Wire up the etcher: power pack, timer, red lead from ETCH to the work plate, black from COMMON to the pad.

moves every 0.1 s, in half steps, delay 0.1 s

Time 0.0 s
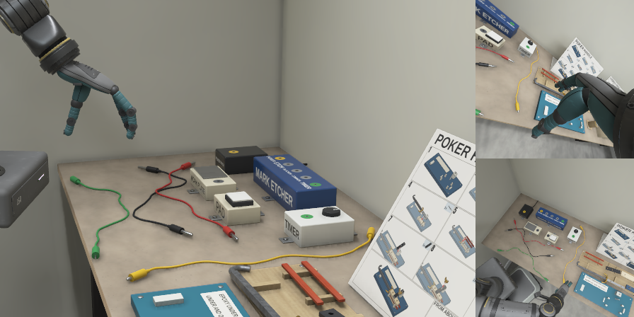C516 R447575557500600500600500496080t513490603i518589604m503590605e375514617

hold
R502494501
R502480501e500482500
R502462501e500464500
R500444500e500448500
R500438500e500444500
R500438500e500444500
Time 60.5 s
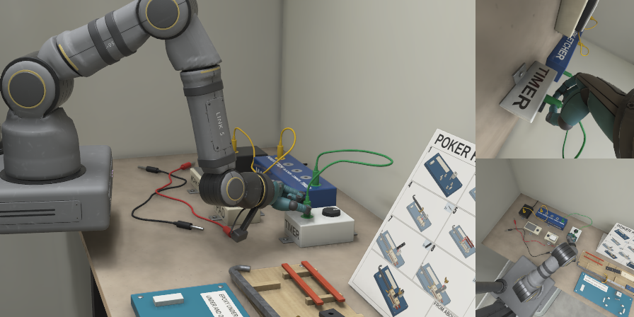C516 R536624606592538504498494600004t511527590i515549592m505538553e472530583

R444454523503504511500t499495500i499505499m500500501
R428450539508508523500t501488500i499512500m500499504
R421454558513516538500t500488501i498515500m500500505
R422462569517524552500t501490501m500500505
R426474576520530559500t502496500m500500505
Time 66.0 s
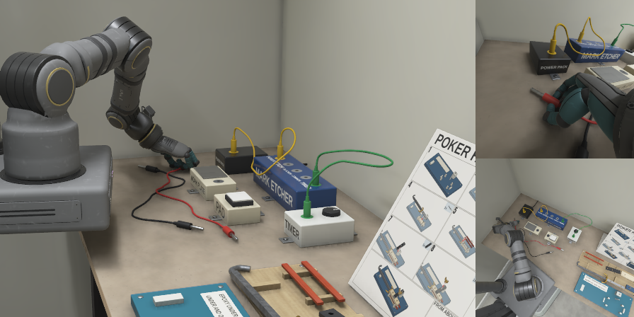C516 R469640720522586547590501456006t515524591i515550592m505537562e445553646

R501500498t501511495i502492495m500500498
Rt502518491i503488491m500500497
Rt501515493i502489493
Rt501512496i501490495m500500497
hold
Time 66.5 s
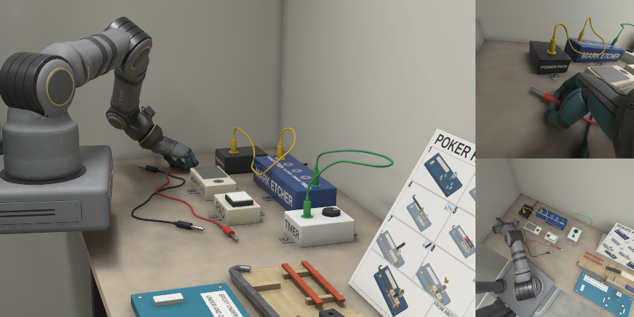C516 R469640720522586547590501456002t515527589i516548590m506537560e445553647

R499484496i502489494m500500497
R494464490498498499500t501506497i500493496
R488446484487492495500m500500497
R485442478471480486500
R484446475456468480500t501507497m500500498
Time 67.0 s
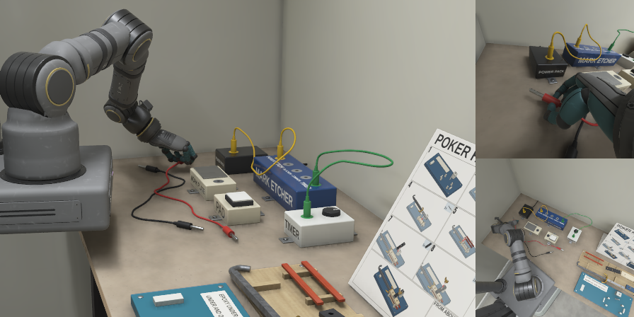C516 R468634718523587544591498458003t515527590i515548591m506537555e445549645

R487454472446462476500
R490460468443460475500t501508497i501492496m500501498
R493462465441458472500t501510496i502491495
R497464462441458472500t502512495i503489493
R500464459443458473500t502513494i503487492
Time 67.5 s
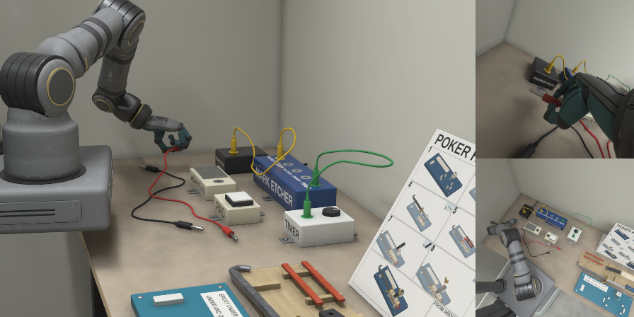C516 R466626712530594516595471491003t515527590i515548591m506538553e442541645

R506466454443458475500t502515493i503486491
R509464449443456475500t502516492i503485490
R516464440443456475500t502514493i503487491
R526464430445454473500t502515492i503485490
R538464419445454473500t502511495i502489493
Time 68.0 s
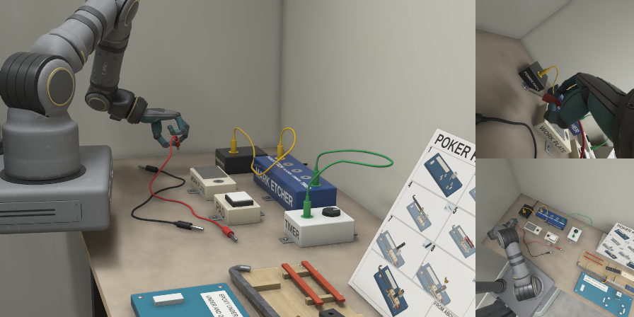C516 R468618701547588490584459535002t515528589i516548591m506538553e440532641

R549466409445454473500t502512495i502488493
R558470406443456475500t501507497i501492496m500500499
R564476407441460474500
R566482414439466474500t501506498i501493496
R563488424437470473500t501508497i502492495
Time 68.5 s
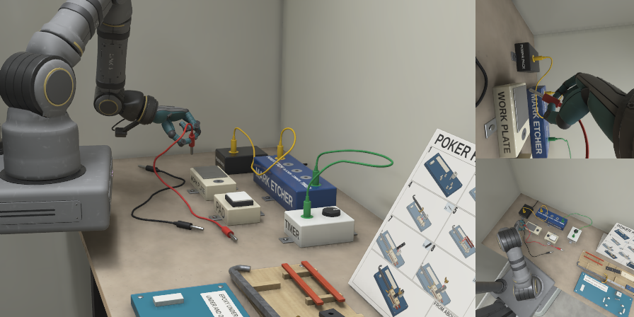C516 R479611682568570477559468574003t515527590i515548591m506538552e441520632

R558496435439474474500t501507497i501493496m500500501
R552502443444476477500i501493496
R546512452457482484500
R539520461473488491500
R530522473486494496500
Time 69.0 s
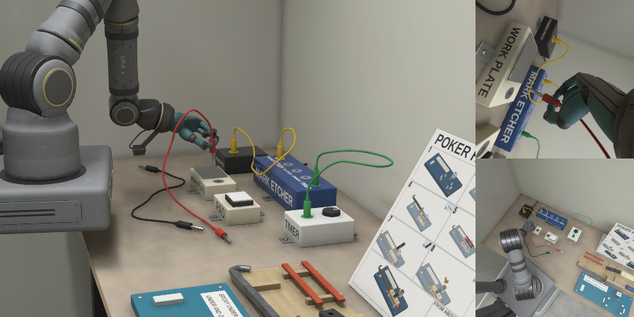C516 R490611669582546467541493591003t515527590i515548591m506538553e441517628

R517516484
hold
hold
hold
hold
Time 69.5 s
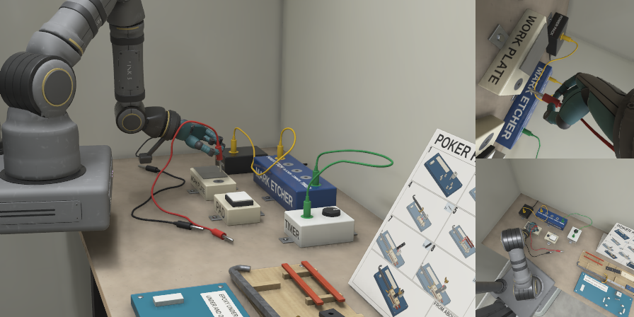C516 R493613667584544467539496592003t515527590i515548591m506538553e443518629

R502508501497500510500
R502516501495500519500
R502522499495500519500
R503522497
R501522498e515514504
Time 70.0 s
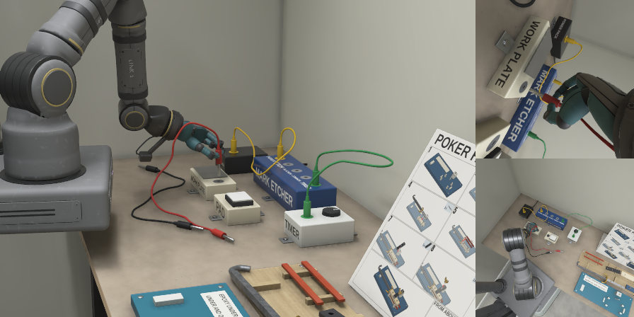C516 R493616667580550465539502592003t515527590i515548591m506538553e444518627

R501520498
R501518498
R501516498
R501512498
hold
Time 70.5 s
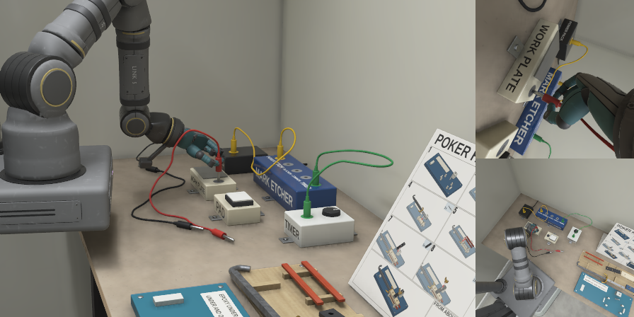C516 R493620667579550465539502592003t515527590i515548591m506538553e446521629

hold
hold
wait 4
R503500497
hold
hold
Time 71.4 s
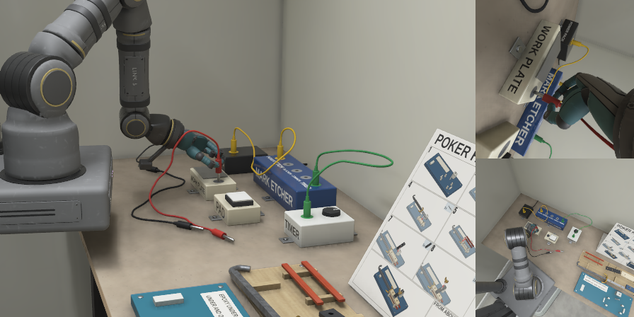C516 R493621667579550465539502592003t515527590i515548591m506538553e447521629

hold
R501506498
R501514498
R501522498
R501524498t502509497i502491494
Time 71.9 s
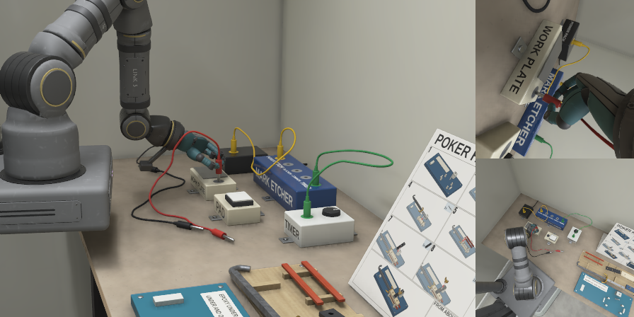C516 R493622667579550465539502592003t514527590i515548591m506538553e447522630

R502526499t502511496i502489493
R501526498t503513495i503488492
R501528498t503515494i502486491
R499528496498500501500t505516493i502484489
R501522498t505517492
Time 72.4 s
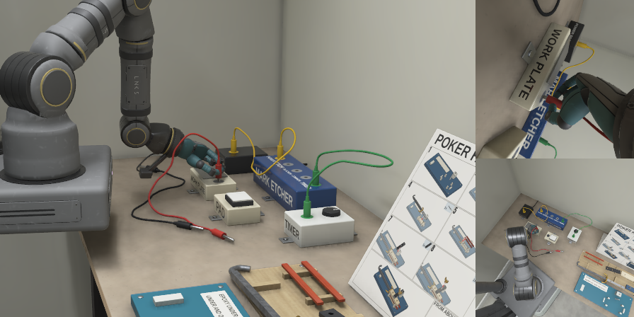C516 R493626667579550465539502592003t513527589i516548591m506538553e448525632

R501518498
R501514498
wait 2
R501506498t504513494i503487492
R501500498t501504499i501495498
R501498498t500499500i500501500
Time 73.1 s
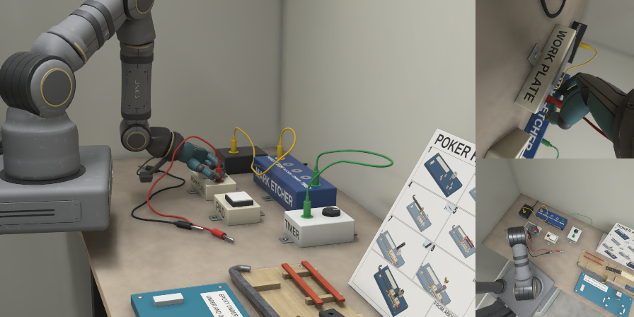C516 R493628667579550465539502592003t513528589i515548591m506538553e449527633

R498496499t500499500
R481492508t500498500i500502500
R463486523t500497500
R440474546t500494500i499507499m500500501
R431464567499496504500t500489500i498512500m500499504
